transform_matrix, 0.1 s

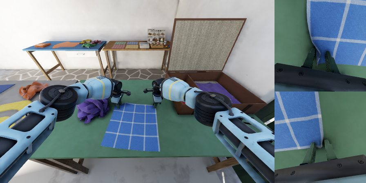R 641 -140 817, -1 1 -100, 100 1 -1, 26. L 640 141 816, 3 -1 -100, -97 24 -3, 30. Base. Head 0 41. Camera 168 0 1378, 75 0 -66, 0 -100 0
right matrix: -0.007 1.000 -0.007 0.641 1.000 0.007 0.012 -0.140 0.012 -0.007 -1.000 0.817; gripper: 0.026
left matrix: -0.242 -0.970 0.027 0.640 -0.970 0.242 -0.006 0.141 -0.001 -0.027 -1.000 0.816; gripper: 0.030
base: 0.000 0.000 0.000
head: -0.001 0.722

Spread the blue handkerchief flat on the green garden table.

right matrix: -0.007 1.000 0.027 0.657 1.000 0.007 0.012 -0.141 0.012 0.027 -1.000 0.816
left matrix: -0.242 -0.968 0.066 0.661 -0.970 0.242 -0.006 0.143 -0.010 -0.066 -0.998 0.815
head: -0.001 0.724
